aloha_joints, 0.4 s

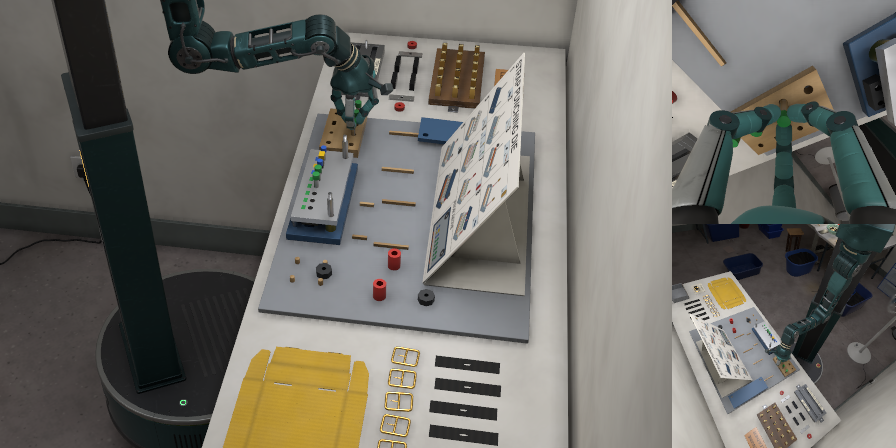R joints 23 -3 108 16 -68 155, 405 -108 74, 0 0 -100, -100 -1 0, 10, tips 0 -13 152, 11 6 151, -11 7 151. Torso joints 841. Base. Camera -193 -1729 1358, 24 70 -68, 94 -34 -2
[0.402, -0.059, 1.885, 0.283, -1.186, 2.706, 0.06, 0.000, -0.013, 0.152, 0.011, 0.006, 0.151, -0.011, 0.007, 0.151, 0.841, 0.000, 0.000, 0.000]

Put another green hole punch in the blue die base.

[0.536, 0.020, 2.046, 0.344, -1.450, 2.659, 0.00, 0.000, -0.003, 0.147, -0.002, 0.000, 0.144, 0.001, -0.001, 0.143, 0.841, 0.000, 0.000, 0.000]
